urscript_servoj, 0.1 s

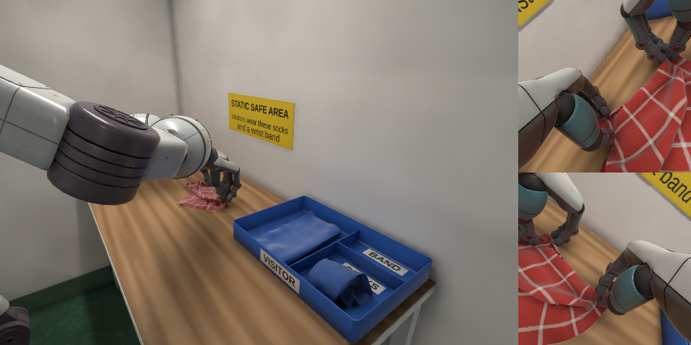R joints 63 35 -81 90 29 -59 63, 736 -93 42, 1 0 -100, 100 7 1, 0, tips 22 49 153, 32 64 154, 7 62 155. L joints 44 19 -39 73 40 -58 -6, 787 72 21, 0 0 -100, -83 55 0, 28, tips 21 -34 153, 30 -82 155, 6 -82 154. Torso joints 571. Base. Camera 294 -886 477, 56 75 -36, 80 -59 1
servoj([1.0952, 0.6120, -1.4113, 1.5663, 0.5097, -1.0220, 1.1083]) # right
rq_move(255) # right
set_thumb([0.022, 0.049, 0.153]) # right
set_index([0.032, 0.064, 0.154]) # right
set_middle([0.007, 0.062, 0.155]) # right
servoj([0.7609, 0.3302, -0.6723, 1.2785, 0.6895, -1.0093, -0.1091]) # left
rq_move(196) # left
set_thumb([0.021, -0.034, 0.153]) # left
set_index([0.030, -0.082, 0.155]) # left
set_middle([0.006, -0.082, 0.154]) # left
set_torso([0.571])
set_base([0.000, 0.000, 0.0000])

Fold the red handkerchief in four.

servoj([1.0976, 0.6111, -1.4104, 1.5645, 0.5106, -1.0218, 1.1067]) # right
set_thumb([0.025, 0.079, 0.140]) # right
set_index([0.029, 0.047, 0.146]) # right
set_middle([0.007, 0.051, 0.148]) # right
servoj([0.7593, 0.3299, -0.6725, 1.2747, 0.6890, -1.0027, -0.1121]) # left
rq_move(197) # left
set_base([0.000, 0.000, -0.0001])
